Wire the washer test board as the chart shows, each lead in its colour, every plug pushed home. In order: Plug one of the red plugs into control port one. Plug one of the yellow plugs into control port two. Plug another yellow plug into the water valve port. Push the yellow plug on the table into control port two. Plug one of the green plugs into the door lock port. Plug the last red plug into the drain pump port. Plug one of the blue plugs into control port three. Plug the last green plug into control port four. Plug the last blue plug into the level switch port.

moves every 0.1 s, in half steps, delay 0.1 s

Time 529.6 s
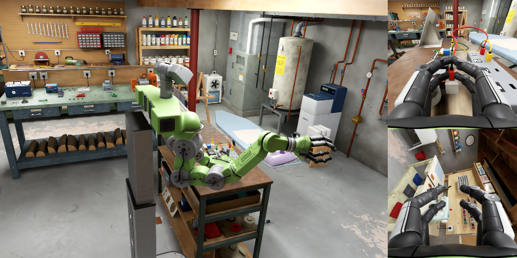C523 R647632510599511494509403477030t518477647i518523647m482523647r482477647e535681532 L563752723476507597597505523000t519503647i518494646m482489646r482510645e511711647

Lt500471479i500539470m500540472r500462473
Lt500484489i500525484m500527485r500475486
Lt500505497i500500497m500505497r500497497
Lt500515500i500487501m500493501r500509501
Lt500516501i500484502m500492501r500510501
Lt500511501i500487502m500491500r500510501
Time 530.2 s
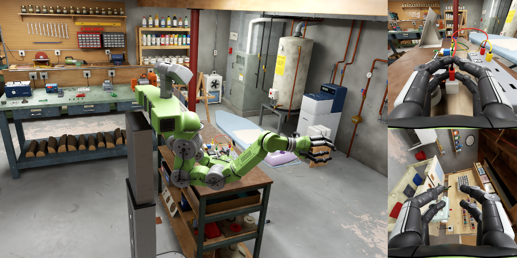C523 R647632510599511494509403477030t518477647i518523647m482523647r482477647e535681532 L563752723476507597597505524006t519512646i518490645m482486646r482514646e511711647

Li500494501m500495501r500505501
Lt500499500m500499500r500501500
L499498493t500504500i500495500m500496500r500503500
L502494472t500510500i500490500m500491500r500509500
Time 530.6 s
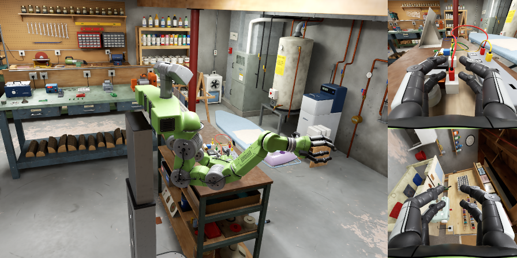C523 R647632510599511494509403477030t518477647i518523647m482523647r482477647e535681532 L563751722476507597597506523024t519520646i518480647m482480647r482521647e511711647

L507484449t500515500i500485500m500485500r500514500
L513466432502500496500t500513500i500487500m500487500r500513500
L513442429504498483500
L505414441509494464500
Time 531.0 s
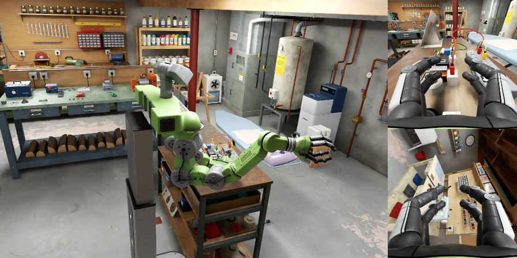C523 R647632510599511494509403478030t518477647i518523647m482523647r482477647e535681532 L565746711477507597597503523052t519534646i518467647m482466647r482533647e509711641

L499396459513490447500
L495398475514490439500
L491406487514490436500t500496500i500505500m500505500r500495500
L491414492512490434500t500490500i500510500m500510500r500490500
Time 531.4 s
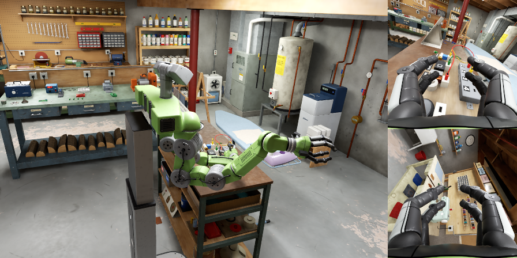C523 R647632510599511494509403477030t518477647i518523647m482523647r482477647e535681532 L566725702475509596589463526056t519536646i518465647m482464647r482536647e504709638

L492420494512490434500t500488500i500512500m500512500r500488500
L492426494511488436500t500498499i500504499m500504499r500496499
L490430495511488436500t500488497i500518495m500518495r500482495
L493432495511490436500t500497500i500503500m500503500r500497500
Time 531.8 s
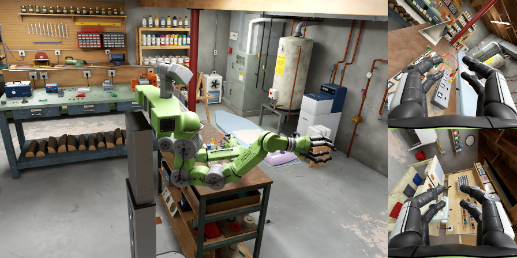C523 R647632510599511494509403477030t518477647i518523647m482523647r482477647e535681532 L564709700473514595558423527037t519527646i518474646m482474646r482526646e504707638

L493436495508490435500t500490498i500514496m500514496r500486496
L495436497505490435500t500503501i500495502m500495502r500505502
L496438498505490435500t500502502
L497438497505488435500t500504502
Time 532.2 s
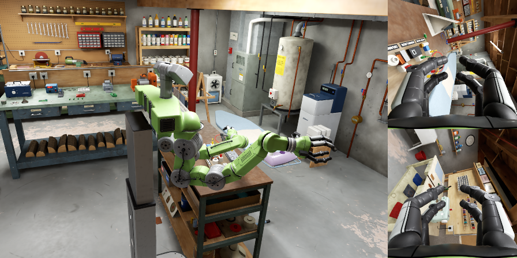C523 R647632510599511494509403477030t518477647i518523647m482523647r482477647e535681532 L564695699475522594512404525022t519521645i518483645m482482645r482517645e506705638

L497436497504488436500
L499434496501490436500
L500434497501490436500
L500432497500488435500
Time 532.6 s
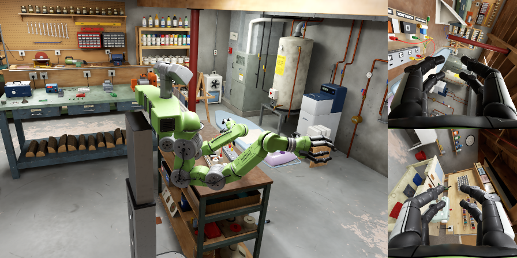C523 R647632510599511494509403477030t518477647i518523647m482523647r482477647e535681532 L564681698480531593463410522030t519523647i518478646m482477646r482523646e510700638

L503428497498488436500
L505426496497488437500
L505420496495488436500
L505412493494488434500
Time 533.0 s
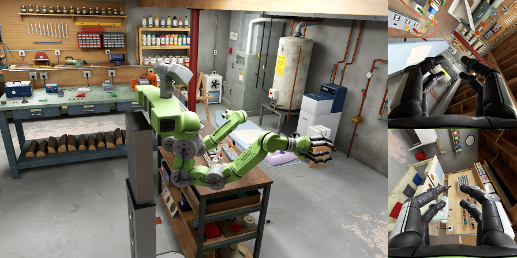C523 R647632510599511494509403477030t518477647i518523647m482523647r482477647e535681532 L566666697489540591423438518030t519523647i518478646m482477646r482523646e517692638

L507412486492488438500
L513428476493490446500
L517458470495494457500
L513496476495496470500
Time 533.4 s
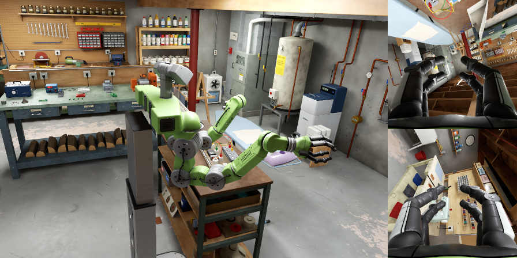C523 R647632510599511494509403477030t518477647i518523647m482523647r482477647e535681532 L569649693501547589403478512030t519523647i518478646m482477646r482523646e524682636

L505520485497498484500
L500518494499498493500
hold
hold
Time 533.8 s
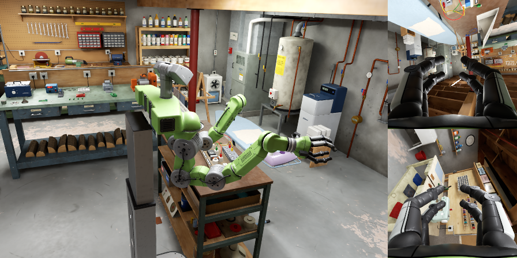C523 R647632510599511494509403477030t518477647i518523647m482523647r482477647e535681532 L571652690504548588401489510030t519523647i518478646m482477646r482523646e524684635

hold
hold
B500503499
B499506499
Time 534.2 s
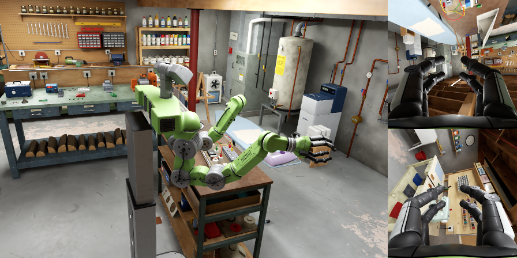C523 R647632510599511494509403477030t518477647i518523647m482523647r482477647e535681532 L571652689504548588401489511030t519523647i518478646m482477646r482523646e524684636

B498510499
B497513498
B496517497
B495521497
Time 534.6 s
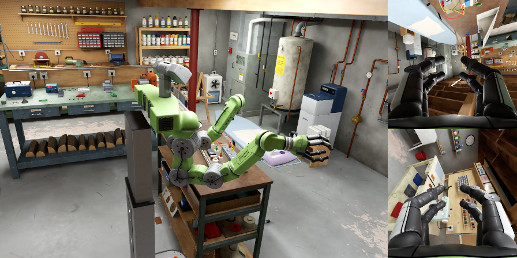C523 R643632514599511493509403477030t518477647i518523647m482523647r482477647e531681536 L569652694505548588401489511030t519523647i518478646m482477646r482523646e521684640

B495524497
B494527497
B494531496
B493534495
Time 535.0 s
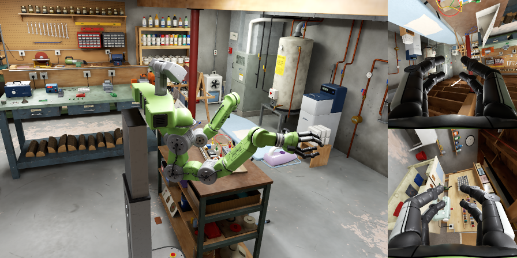C523 R635632523599511492509403477030t518477647i518523647m482523647r482477647e524681546 L563652704506548588401489512030t519523647i518478646m482477646r482523646e515684650

B492537495
B491540495
B491543494
B491546493
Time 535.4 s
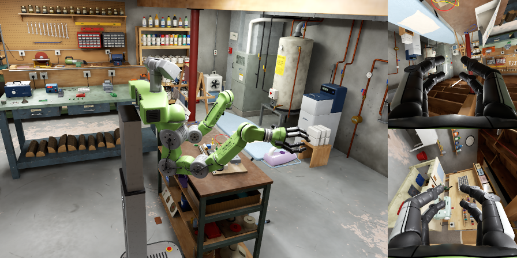C523 R624632536599511490508403477030t518477647i518523647m482523647r482477647e514681560 L555652718507548588402489514030t519523647i518478646m482477646r482523646e506684664

B490549493
B489552493
B488554493
B488556492
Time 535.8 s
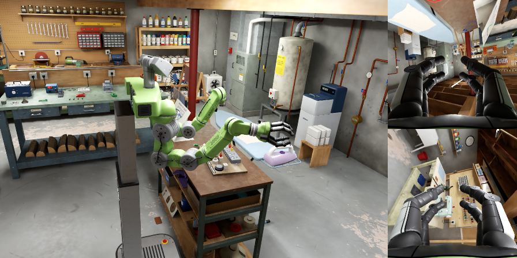C523 R612632550599511489508403477030t518477647i518523647m482523647r482477647e501681578 L546652733509548587402489516030t519523647i518478646m482477646r482523646e496684682

B488559492
B488561492
B487563491
B487565491
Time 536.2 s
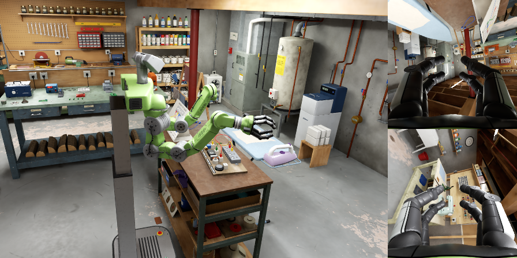C523 R596632569598511486507403477030t518477647i518523647m482523647r482477647e486681600 L535652754511548587402489519030t519523647i518478646m482477646r482523646e484684704

B486567491
B486568491
B486569490
B486571490
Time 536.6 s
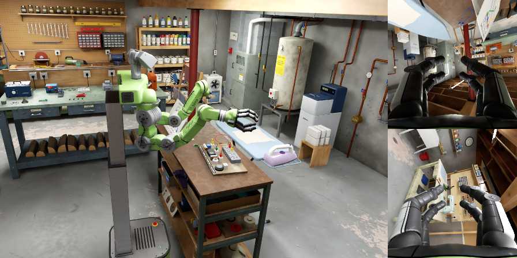C523 R579632591598511483507403477030t518477647i518523647m482523647r482477647e470681625 L524652778514548587403489521030t519523647i518478646m482477646r482523646e471684729

B485571490
B485572490
B485573490
B485573490
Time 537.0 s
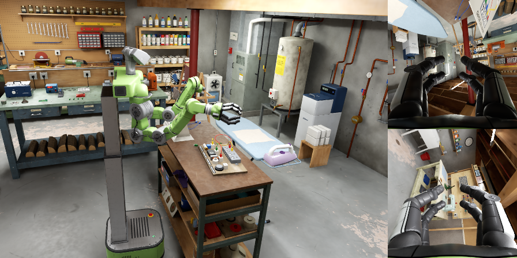C523 R560632618597511480506403476030t518477647i518523647m482523647r482477647e454681651 L511652806517548586404489525030t519523647i518478646m482477646r482523646e458684756

B485574490
B485575490
B485575490
B485573490
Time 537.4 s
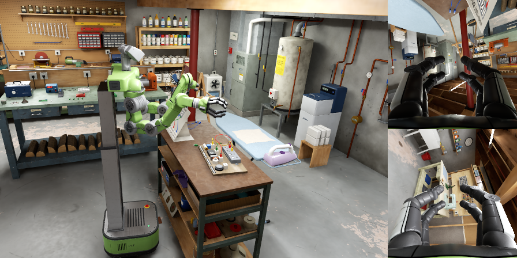C523 R545632640597511477505403476030t518477647i518523647m482523647r482477647e439681680 L501652829519548586404489527030t519523647i518478646m482477646r482523646e445684784

B485573490
B485573490
B485572490
B485571490
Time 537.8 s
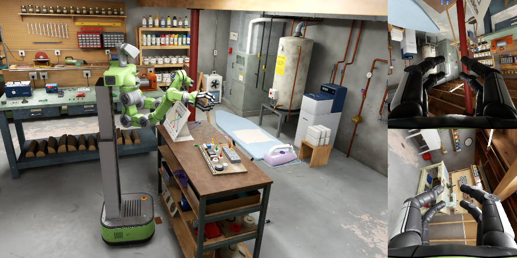C523 R530632665596511474504403476030t518477647i518523647m482523647r482477647e424681708 L491652856522548585405489530030t519523647i518478646m482477646r482523646e434684812

B485570490
B486569490
B486567491
B487565491
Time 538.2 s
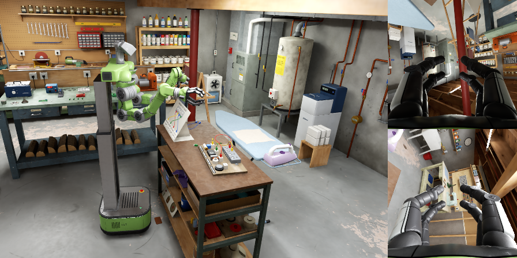C523 R515632689595511471504403476030t518477647i518523647m482523647r482477647e411681735 L483652881524548585406489533030t519523647i518478646m482477646r482523646e424684839

B487564491
B487563491
B487560492
B488558492
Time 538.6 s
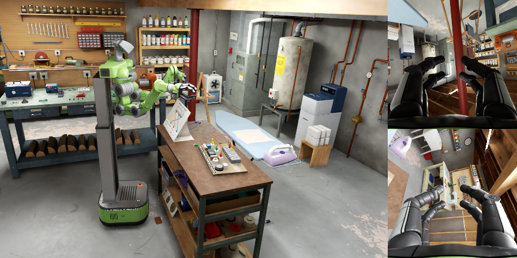C523 R503632711594511469503403476030t518477647i518523647m482523647r482477647e400681760 L476652904526548584407489535030t519523647i518478646m482477646r482523646e416684863

B489555492
B489553493
B490550493
B490548493
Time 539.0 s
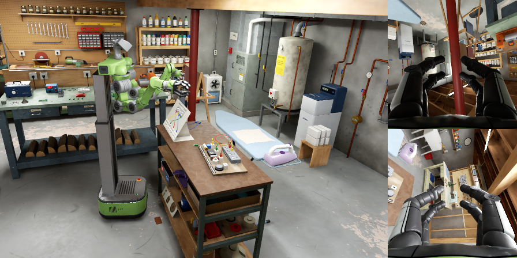C523 R493632730594511467503403476030t518477647i518523647m482523647r482477647e391681782 L470652923528548583408489538030t519523647i518478646m482477646r482523646e409684884

B491544494
B491542495
B492539495
B492535495
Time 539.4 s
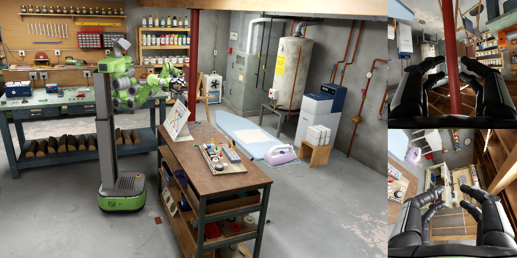C523 R485632746593511465502403476030t518477647i518523647m482523647r482477647e385681799 L466652939530548583409489539030t519523647i518478646m482477646r482523646e404684901

B493532495
B494529496
B495526497
B495522497
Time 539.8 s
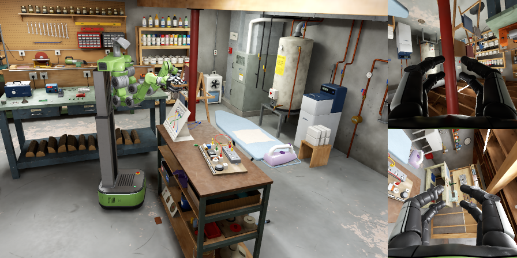C523 R480632756593511464502403476030t518477647i518523647m482523647r482477647e380681811 L463652950531548582409489540030t519523647i518478646m482477646r482523646e401684913

B496519497
B497515498
B498511498
B498508499
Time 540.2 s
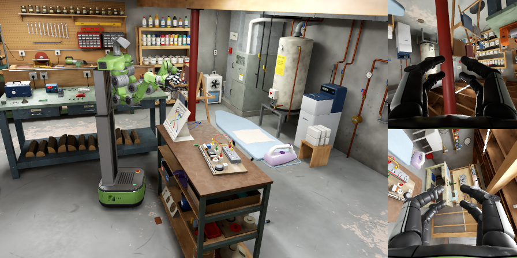C523 R477632763592511463502403476030t518477647i518523647m482523647r482477647e378681817 L462652957531548582409489541030t519523647i518478646m482477646r482523646e400684919

hold
B500503498
B501506492
B502513483
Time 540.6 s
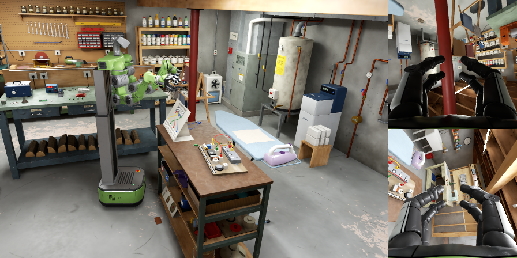C523 R475632761592511462501403475030t518477647i518523647m482523647r482477647e377681819 L463652955533547582410489542030t519523647i518478646m482477646r482523646e400684921

B503521473
B505528463
B507534455
B508540448
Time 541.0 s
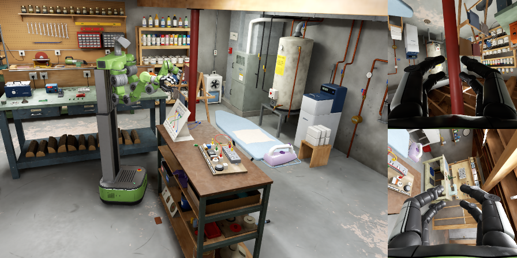C523 R463632759588511453499403476030t518477647i518523647m482523647r482477647e371681826 L470652953541548578415489551030t519523647i518478646m482477646r482523646e404685924

B509545440
B510550434
B511554429
B512557425
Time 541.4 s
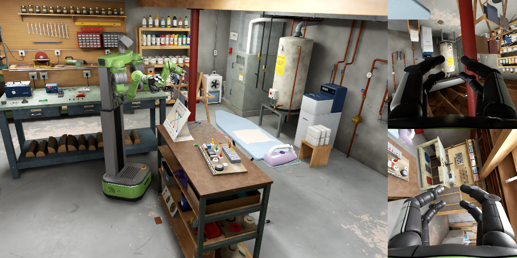C523 R439632755577511437494403476030t518477647i518523647m482523647r482477647e361681839 L484652945555548569426489567030t519523647i518478646m482477646r482523646e414684930

B513559421
B514560420
B514560420
B513560420
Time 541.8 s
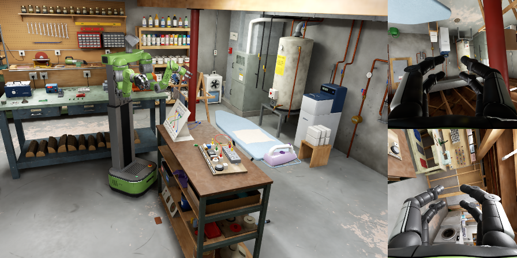C523 R409632759559511420489403479030t518477647i518523647m482523647r482477647e354681858 L498652932570548553445489583030t519523647i518478646m482477646r482523646e426684933

B513558422
B512556425
B511553430
B510549435
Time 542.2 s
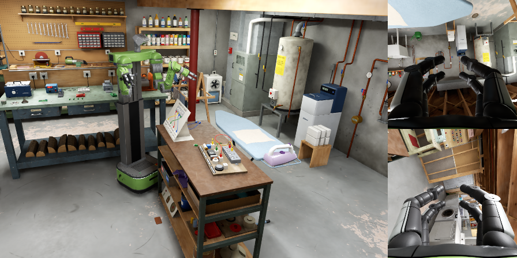C523 R382632768539511409484403482030t518477647i518523647m482523647r482477647e351681877 L509652916580548536465489593030t519523647i518478646m482477646r482523646e439684934

B509544441
B508539449
B506533457
B505526465
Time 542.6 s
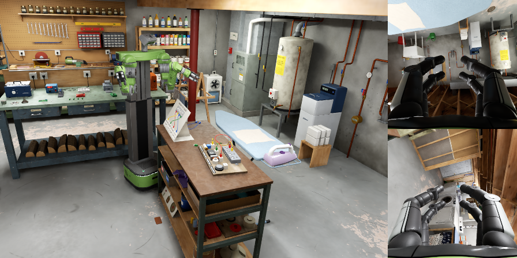C523 R365632779523511403481403485030t518477647i518523647m482523647r482477647e352681891 L515652903585548521482489598030t519523647i518478646m482477646r482523646e448684933

B503519474
B502512485
B501505494
hold
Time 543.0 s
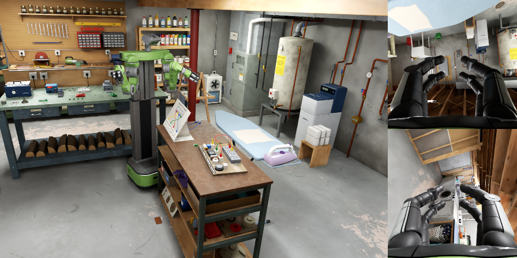C523 R361631782519511402481403486030t518477647i518523647m482523647r482477647e353681895 L515652900586548518485489598030t519523647i518478646m482477646r482523646e450684932

hold
hold
hold
hold
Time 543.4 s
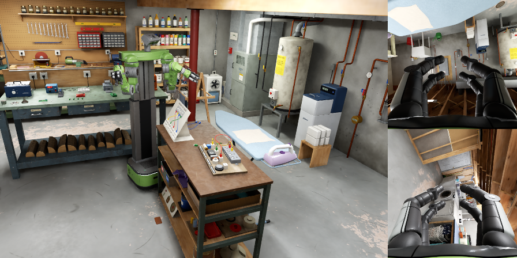C523 R360632781519511402480403485030t518477647i518523647m482523647r482477647e353681895 L514652899586548518485489598030t519523647i518478646m482477646r482523646e450684932

L505522511497498504500t500502500i500497500m500498500r500502500
L503546516494494505500
L504566518491488509500
L505580520486484513500
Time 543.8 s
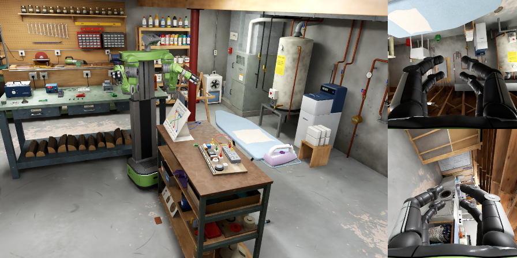C523 R360632781519511402480403486030t518477647i518523647m482523647r482477647e353681895 L515661902583552520481492598034t519525647i518475646m482476646r482524646e451689935

L506586522484480517500
L507586523483478519500
L510592524480476523500
L509602527475470527500
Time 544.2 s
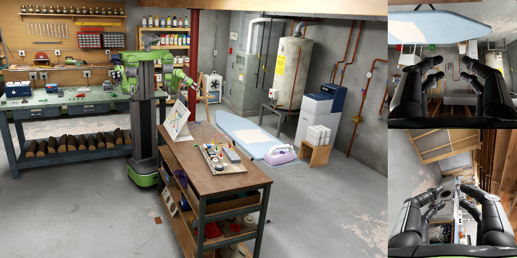C523 R360632781519511402480403485030t518477647i518523647m482523647r482477647e353681895 L516681906571565525466501594034t519525647i518475646m482475646r482525646e452689947

L511608528471466532500
L513610527469464533500
L513612527467462534500
L514612529467462534500
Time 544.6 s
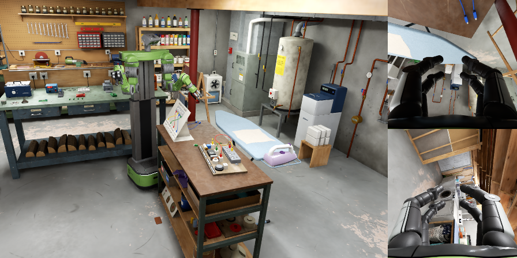C523 R360632781519511402480403485030t518477647i518523647m482523647r482477647e353681895 L518709912543587523437510577035t519525647i518475646m482475646r482525646e456689956

L515610531468464531500e523540533
L514612533470466530500
L514612533472468529500e517548536
L515610531475472526500
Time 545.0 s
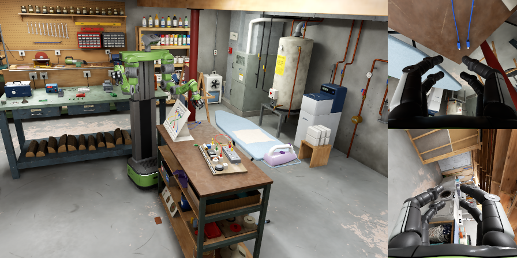C523 R360632781519511402480403486030t518477647i518523647m482523647r482477647e353681895 L521734918517598512417508556035t519525647i518475646m482475646r482525646e460699963

L512608530477476522500
L510596526483482515500
L509578518487488511500
L504556509
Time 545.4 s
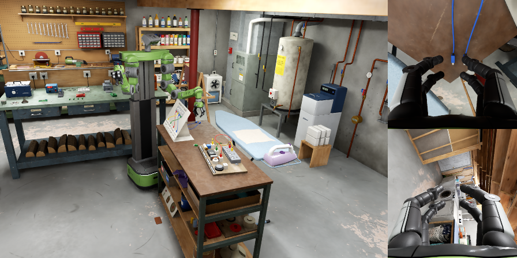C523 R360632781519511402481403486030t518477647i518523647m482523647r482477647e353681895 L523754922505600502410504544035t519525647i518475646m482475646r482525646e462711968

L503534505496498500500
L499516503
hold
hold
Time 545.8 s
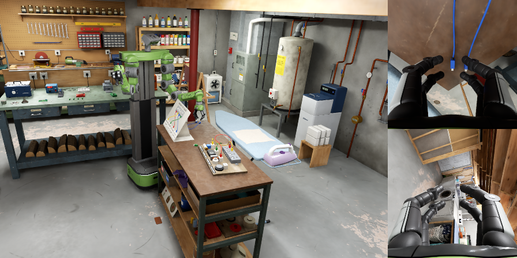C523 R360632781519511402480403486030t518477647i518523647m482523647r482477647e353681895 L523757922505600501410505544035t519525647i518475646m482475646r482525646e461713969

hold
L501506497503500501500t500495500i500504500m500504500r500496500
L499516494505500502500
L498528496505500502500t500495500i500504500m500504500r500496500
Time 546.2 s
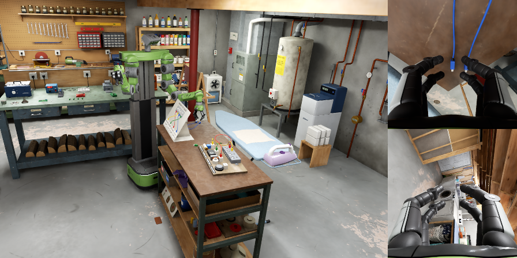C523 R360632781519511402481403486030t518477647i518523647m482523647r482477647e353681895 L523760921504600503410503544027t519521647i518478646m482478646r482522646e462713968

L500534500505502502500t500499500i500501500m500501500r500499500
L501536502505502502500t500493498i500509498m500509498r500491498
L502532504t500499500i500501500m500501500r500499500
L500528504t500495499i500506499m500506499r500494499
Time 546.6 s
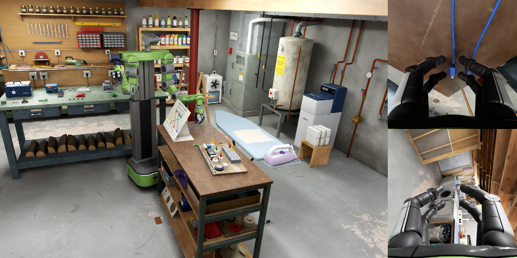C523 R360632781519511402481403486030t518477647i518523647m482523647r482477647e353681895 L523767922503600507411500545018t519516646i518482645m482483645r482517645e463715967

L500518504t500503501i500498501m500498501r500502501
L499508503i500499501
L499502503
hold
